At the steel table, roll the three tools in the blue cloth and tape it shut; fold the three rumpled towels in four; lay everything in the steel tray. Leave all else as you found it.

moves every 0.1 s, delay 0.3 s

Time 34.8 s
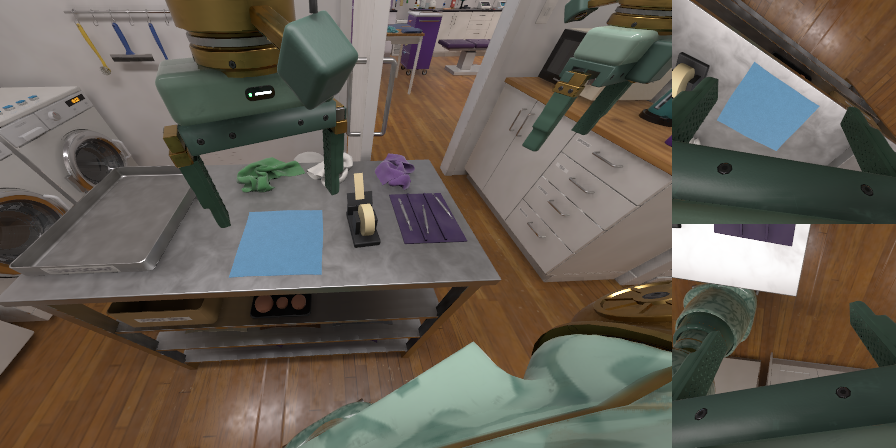C547 R587542334501600501591499542110e616489267 L486542297500600501409500458110e423493262 E475548

hold
B502502496
B506506484
R499499500 L499500500 B512511470
B518516456
B523520446
B525522441
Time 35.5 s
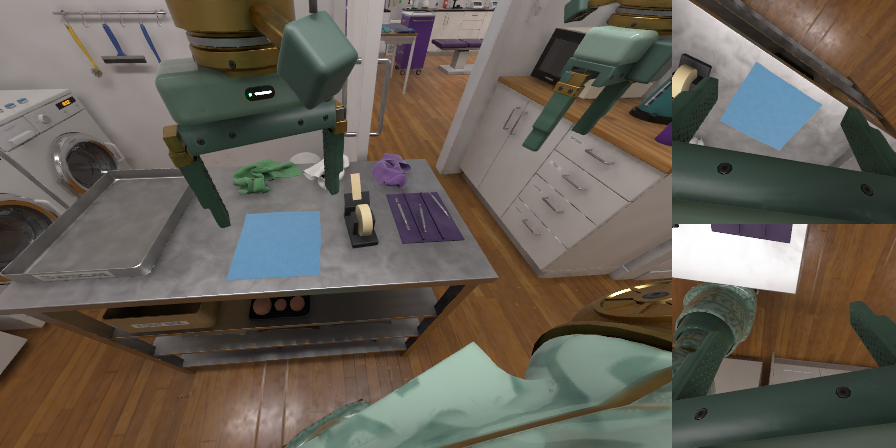C547 R587542334500600501591499542110e616489269 L486541297500600501409500458110e423493261 E475548

B526523437
B526522439
B523520446
B518517456
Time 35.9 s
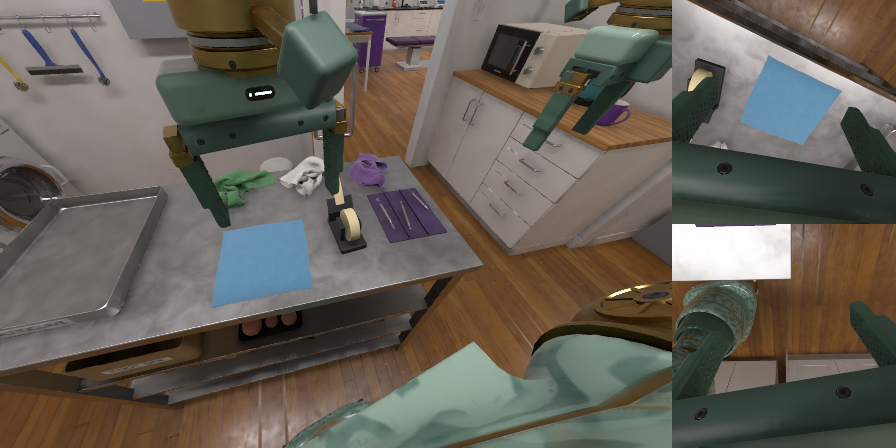C547 R587542334501600501591499542110e617489269 L486542297500600501409500458110e424493259 E475548

B513512468
B507506483
hold
hold
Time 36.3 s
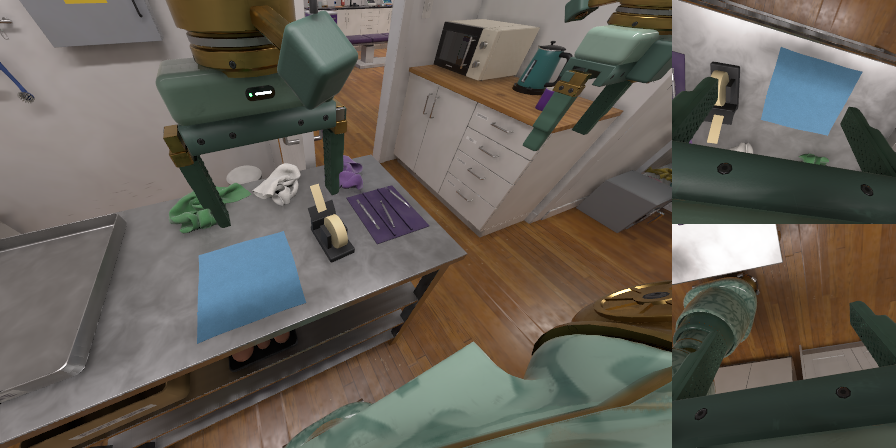C547 R587542334501600501591499542110e617489268 L486542297500600501409500458110e424493260 E475548

hold
hold
hold
hold
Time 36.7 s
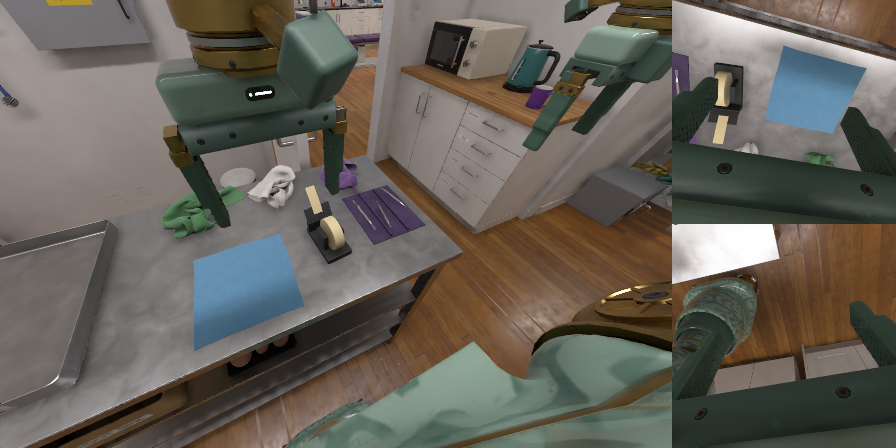C547 R587542334500600501591499542110e616489267 L486542297500600501409500458110e423493262 E475548

hold
E510499
E535496
E565493
E584491
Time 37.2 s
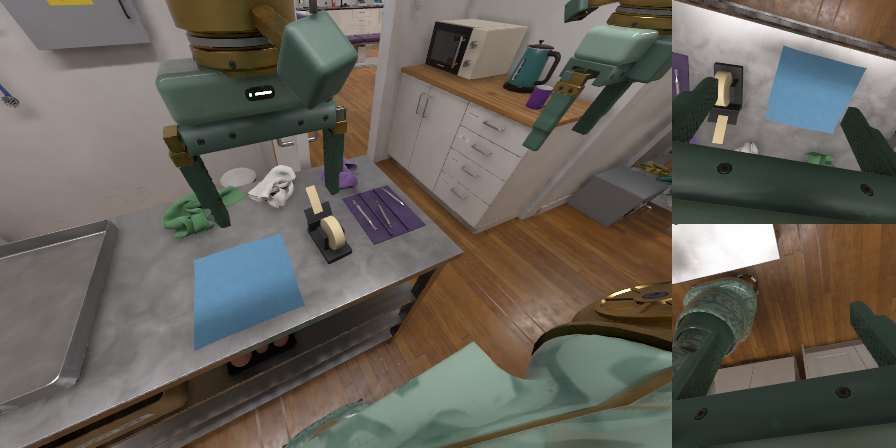C547 R587542334501600501591499542110e616489267 L486542297500600501409500458110e423493262 E475548

E584492
E561494
hold
hold
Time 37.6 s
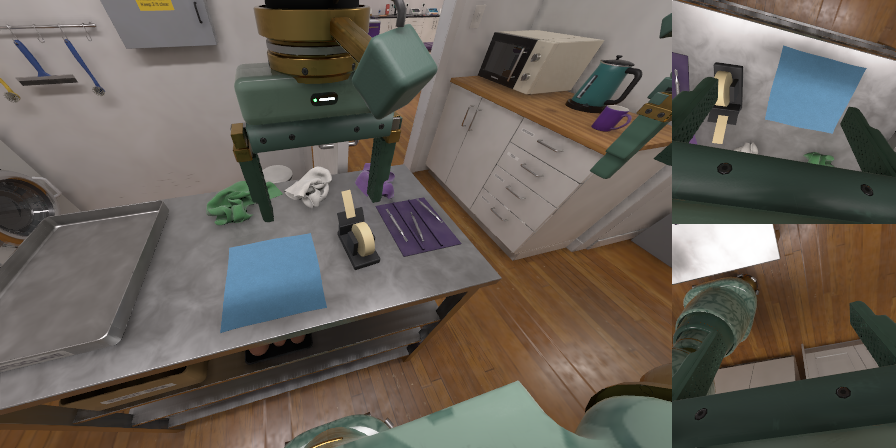C546 R608542313501600501598499522110e622490241 L501542298500600501402500479110e432494278 E488546

hold
hold
hold
hold
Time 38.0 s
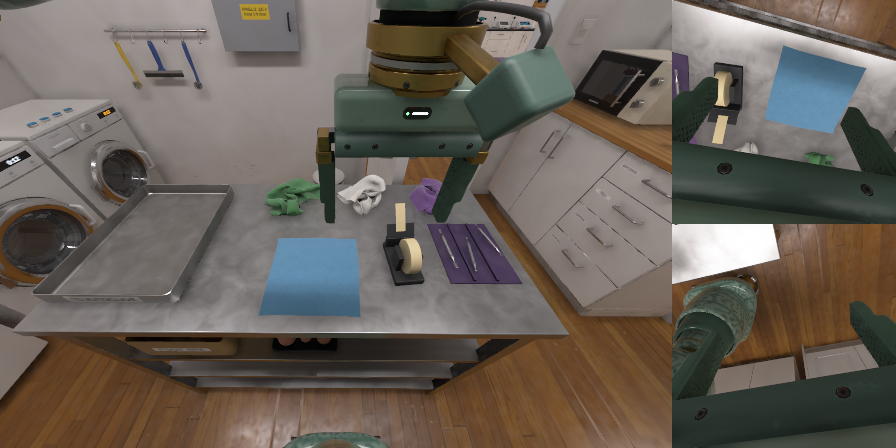C545 R622543289501600501600499501110e621490216 L515542297500600501400500499110e443494291 E500545

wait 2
L501500498499500499500
L502500496497499497500e498501501
L504500494496499496500e496501501
L505500492494499495500e497501501
L508500490492498493500e494503502
L510498489490496491500e491505503
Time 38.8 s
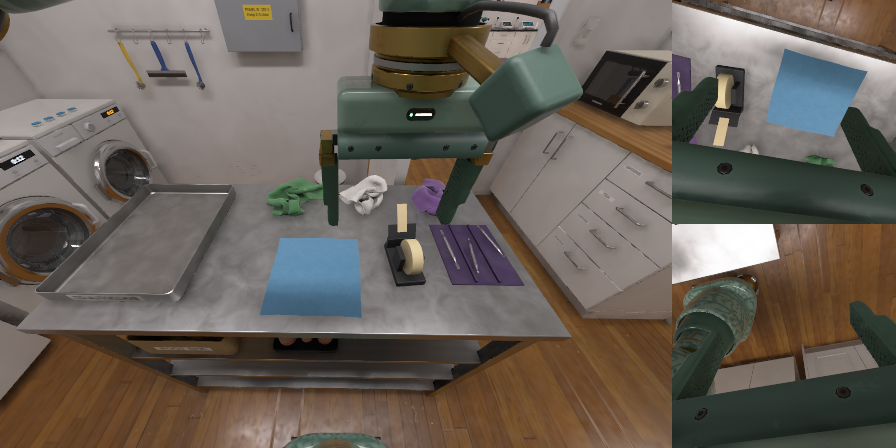C545 R623543288501600501600499500110e621490215 L516543296502600498400502499110e443494292 E500545

L511496487488495489500e490503502
L513494485486494488500e488505503
L515491483484493487500e489505503
L517486483482491486500e488507504
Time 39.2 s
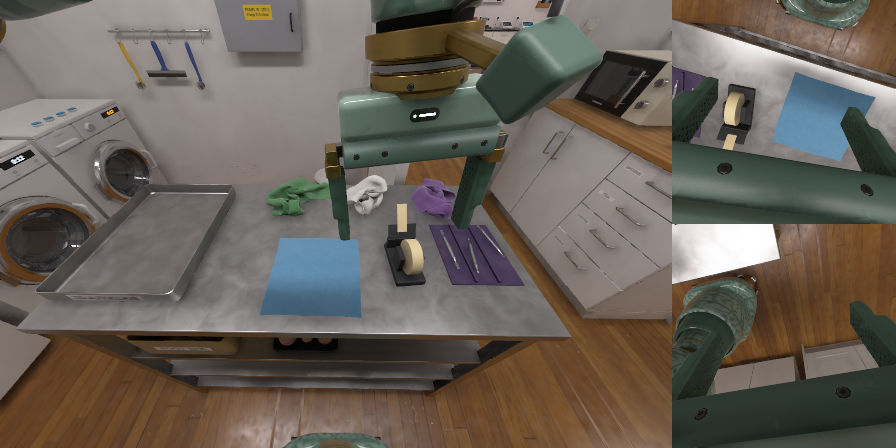C545 R623543288501600501600499500110e621490215 L519542292513598487401512495110e441495293 E500545

L519481484480489484500e486508504
L519476486478486483500e484509504
L520471490475484483500e484510504
L520465496472482483500e484509503
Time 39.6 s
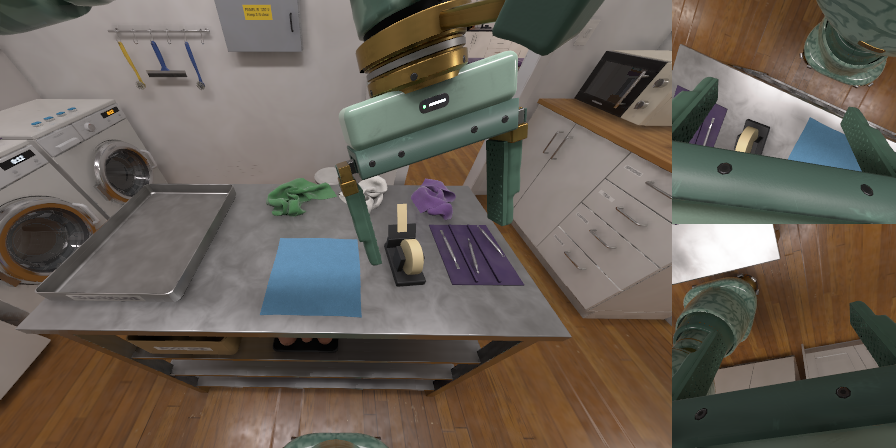C545 R623543289501600501600499500110e621490215 L526539285534589468406528479110e436497294 E500545

L519461504470479484500e483510503
L517457513468477484500e482512503
L513457523465475485500e481514503
L509459534463473486500e481513502
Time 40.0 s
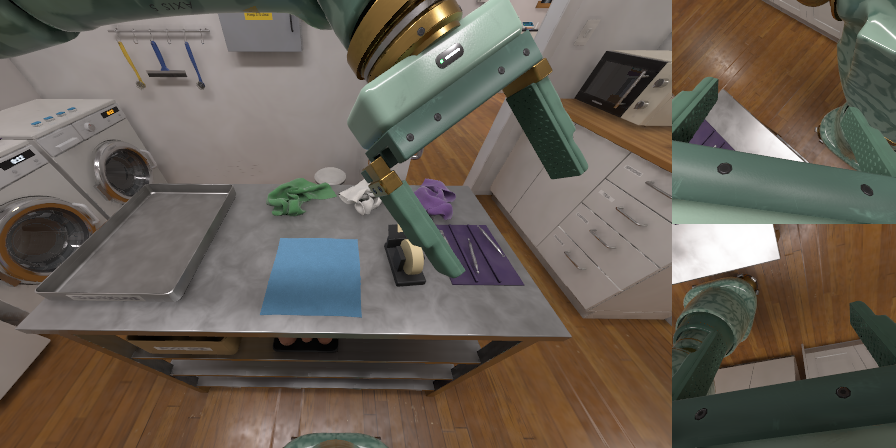C545 R623543288501600501600499500110e621490215 L535526281563561452424537447110e430501295 E500545

L503462546460472488500e480513501
L497470555459471490500e480515501
L490480563457470491500e480515500
L483493568456470493500e481514499
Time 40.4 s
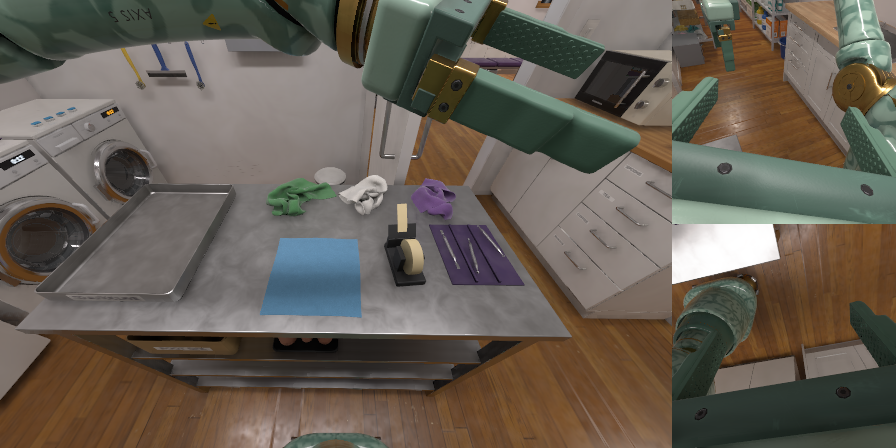C545 R623543288501600501600499500110e621490215 L541508291590519460458512410110e422505296 E500545

L476507571454470495500e479515498
L469522569453470497500e481515498
L463537563453470499500e481516497
L459550552453472501500e481516496
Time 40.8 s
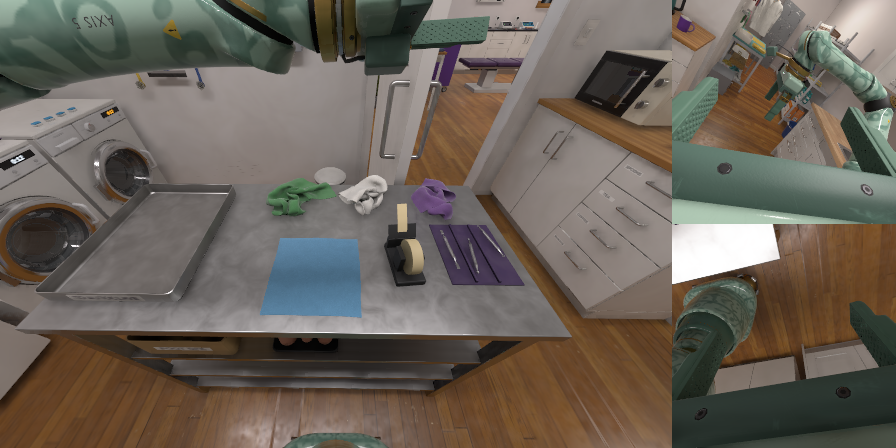C545 R623543288501600501600499500110e621490215 L537499317600493500497454411110e414510295 E500545

L454560544452472503500e482513494
L450567529453472505500e482512494
L448571514455473507500e484512494
L447571503457475509500e485512494
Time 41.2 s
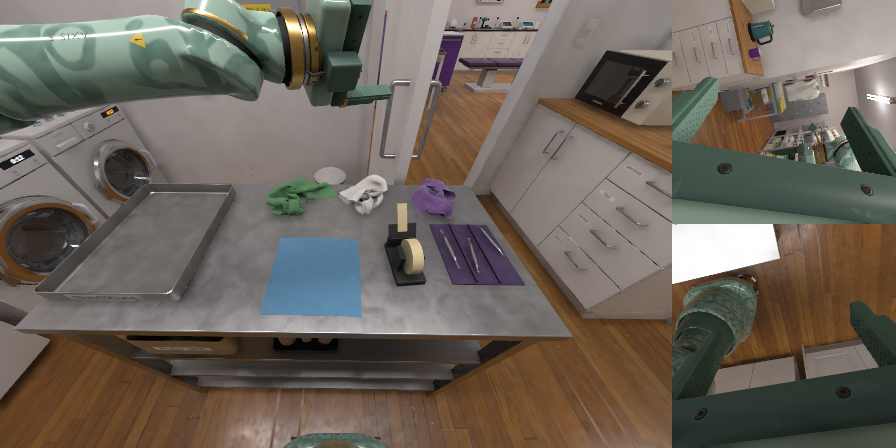C545 R623542288501600501600499500110e621490215 L521513344589507544523408469110e405516294 E500545

L448564492461478510500e487511494
L450557484465480511500e488510494
L452548478469481512500e491509495
L454541475473483513500e491510495
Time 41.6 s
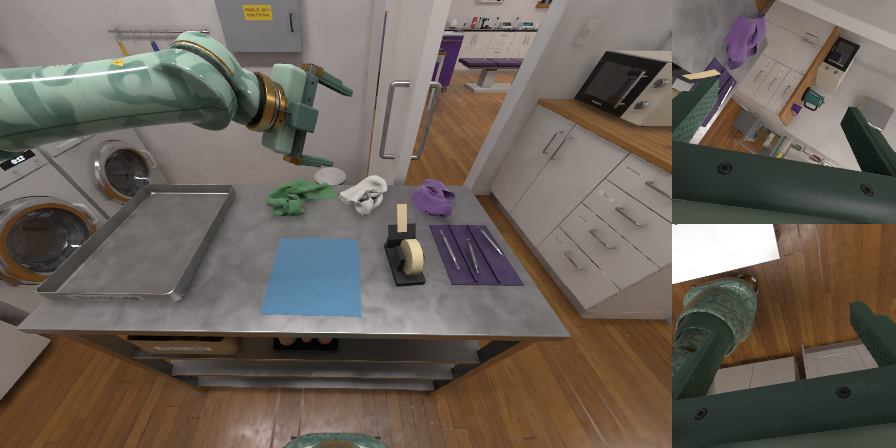C545 R623543288501600501600499500110e621490215 L499544353566550556527415544110e398523291 E500545

L456534475476485513500e492508495
L458528475479487513500e492508495
L461522475482489513500e493506495
L465519476484490512500e493506495
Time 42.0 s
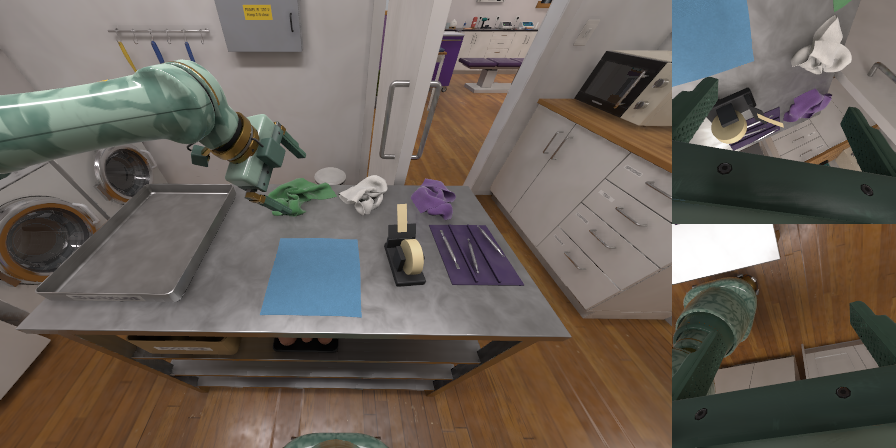C545 R623543289501600501600499500110e621490215 L477567344541582540519450584110e392528288 E500545

L468514478486492511500e495505496
L472511481488493510500e495503496
L476508484490494509500e496503497
L479506486492496508500e496504497
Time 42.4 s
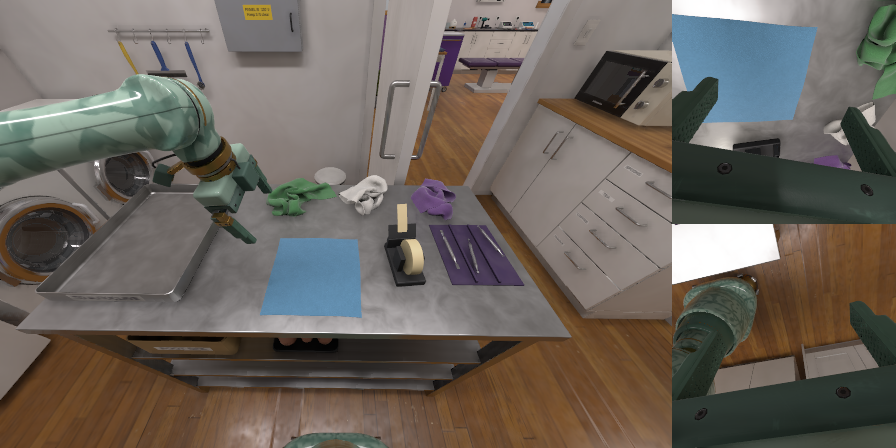C545 R623543289501600501600499500110e621490215 L461577333520596520509478597110e388531285 E500545

L483504489494497507500e496503497
L486502491495498505500e498502498
L490501493497499504500e499502499
L494501496498499503500
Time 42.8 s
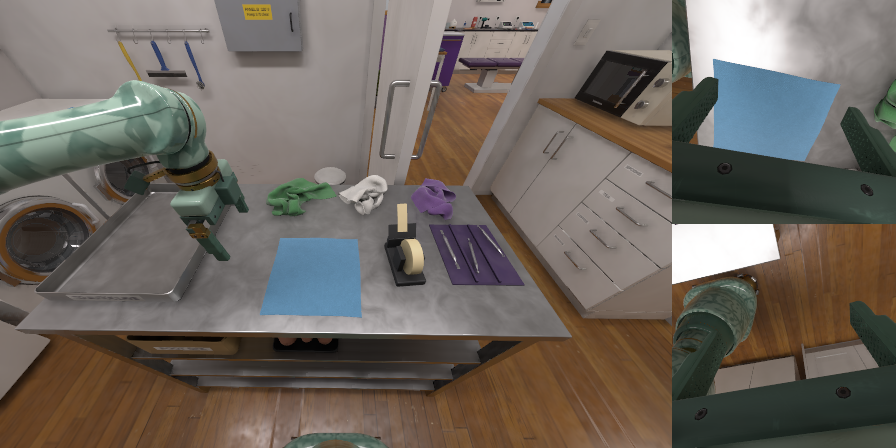C545 R623543288501600501600499500110e621490215 L450581325506600506502494600110e386533283 E500545

hold
hold
hold
R501500499
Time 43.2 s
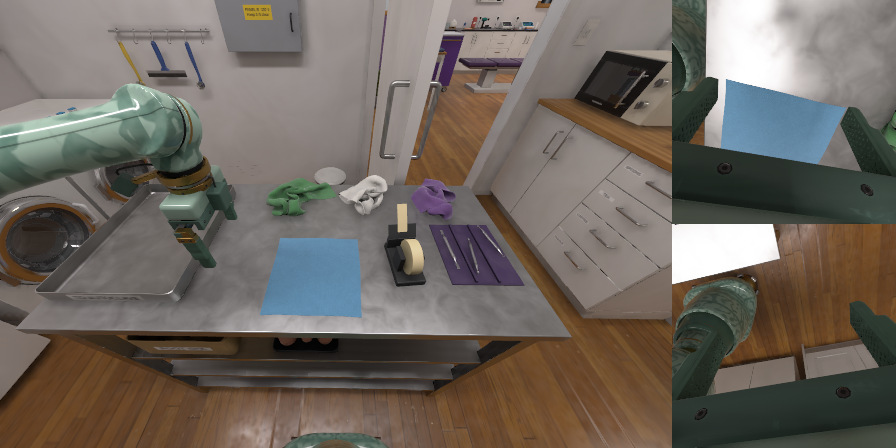C545 R623543288501600501600499500110e621490215 L445582323500600500499500600110e385534283 E500545

R503504499500502501500
R507510498501504503500e510513497
R511517497502506505500e517524495
R513525498502507507500e521533496
R511533501501508508500e523540500
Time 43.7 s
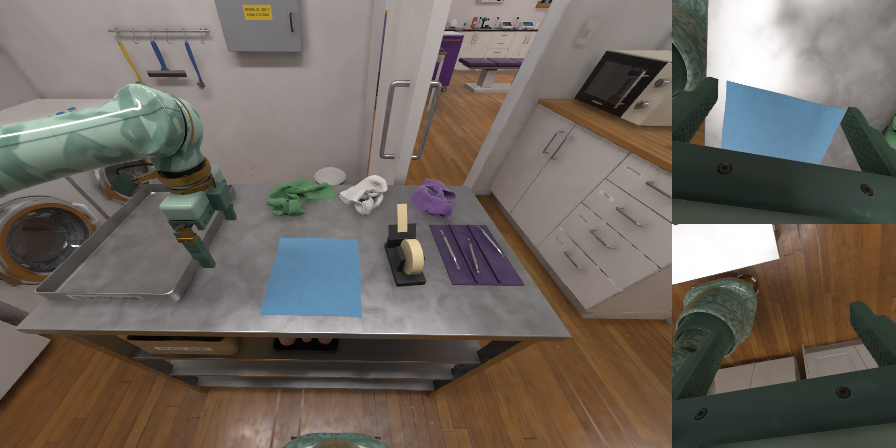C545 R623543288500600501600500499110e622491215 L445582323500600500499500600110e386534283 E500545

R506540506500508509500e524546505
R499545512499506509500e523550513
R490548519498504509500e521554522
R480548526497502507500e516553532
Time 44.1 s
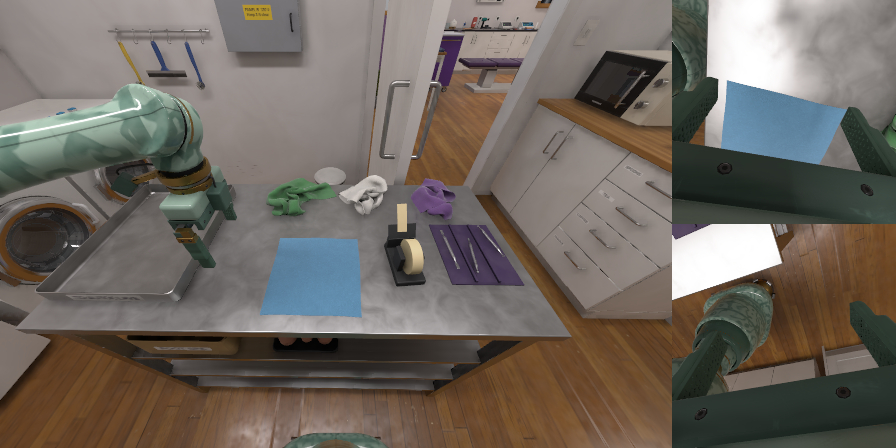C545 R628554288490599503599510489110e630505214 L445582323500600500499500600110e385534283 E500545

R471544532497499504500e511550541
R463537537497496501500e504542548
R458529540498494498500e499533554
R457522538499493495500e492523554
